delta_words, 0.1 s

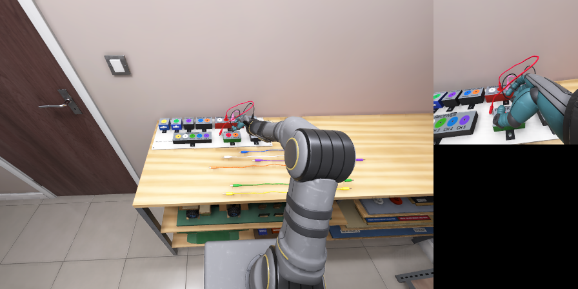R 73 517 604, -72 63 30, 37 -3 93, 14, tips 14 21 90, 14 58 91, 5 36 62. Base. Camera 645, 0 73 68, 100 0 0

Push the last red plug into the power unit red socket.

R left 37 up 23 away 23 tipaway 2 ccw 10 tipright 10 open 1t500499500i500499500 B500500500
